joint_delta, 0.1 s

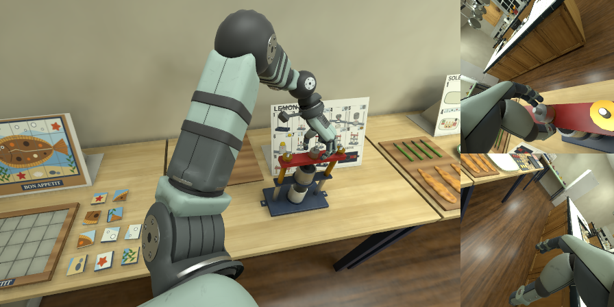R joints 167 21 31 130 52 -10 19, 444 -220 1182, 0 0 -100, 91 -42 0, 81, tips 13 -8 103, 20 86 105, 5 88 106, -9 34 55. L joints 145 27 -26 87 -49 -45 -63, 494 347 1122, 0 0 -100, -45 89 0, 41, tips 12 -13 105, 20 -66 106, 5 -66 105, -9 -34 55. Torso joints 819. Base. Head 65 46. Camera 88 74 1553, 29 63 -72, 91 -42 0

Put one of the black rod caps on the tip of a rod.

R501500500501500500500500t500500500i500502500m500500500r500500500 L513501502493499485512499t500500500i500500499m500500499r500500501 B500500500
